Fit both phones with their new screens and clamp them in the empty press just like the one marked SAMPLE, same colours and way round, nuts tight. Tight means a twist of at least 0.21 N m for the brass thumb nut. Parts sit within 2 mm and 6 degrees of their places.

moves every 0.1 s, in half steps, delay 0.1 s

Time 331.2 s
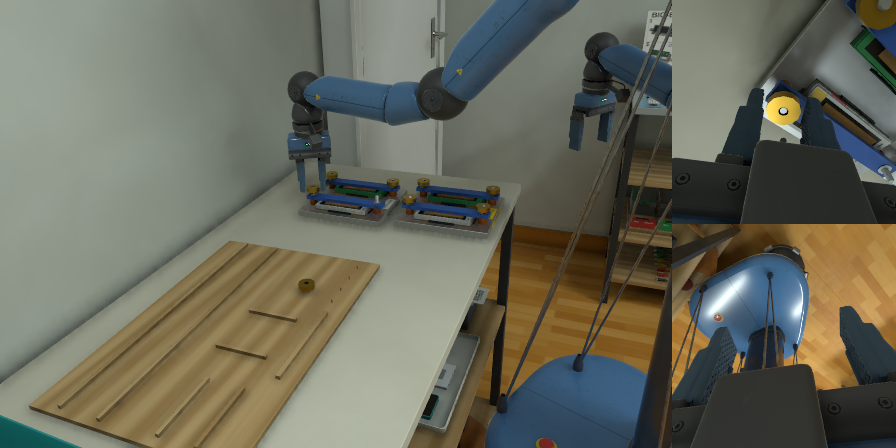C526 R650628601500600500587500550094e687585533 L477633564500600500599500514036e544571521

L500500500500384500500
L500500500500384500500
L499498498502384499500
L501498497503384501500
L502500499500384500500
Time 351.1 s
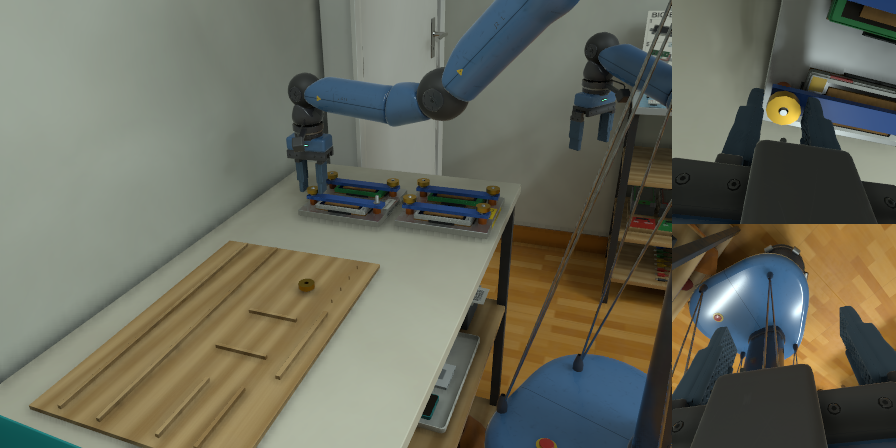C526 R650628601500600500587500550094e687585533 L477634564500600500596500472036e544571521

L500500500500384500500
L500500500500384500500
L502500499500384500500
L502500499500386500500
L500500500502406499500
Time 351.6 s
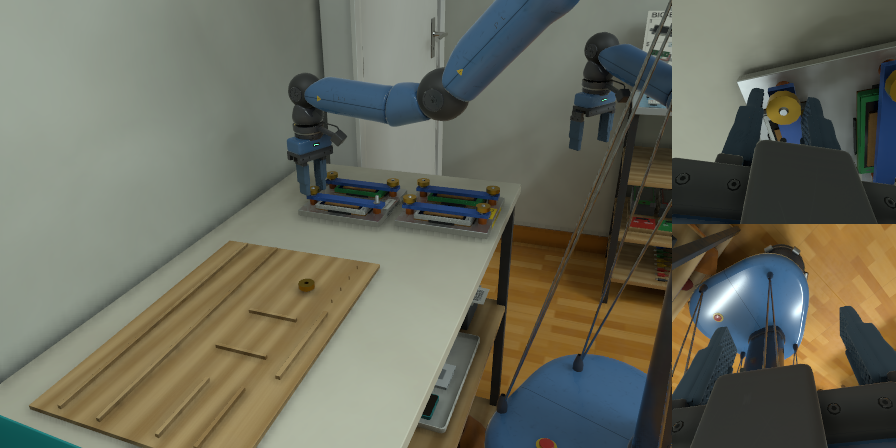C526 R650628601500600500587500550094e687585533 L477634564500600500569500573036e544571521

L500498500502430499485
L500498500500460500500
L500500500500486500500
hold
L500500500500506500500
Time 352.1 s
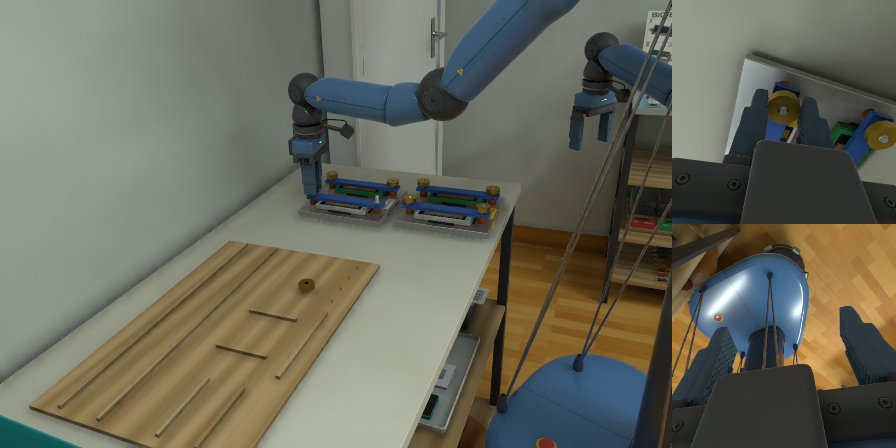C526 R650628601500600500587500550094e687585533 L477634564500600500530500595029e544571521

L500500500500530500500
L500500500500556500500
L500500500500584500500
L500500500500606500500
L500500500500614500500
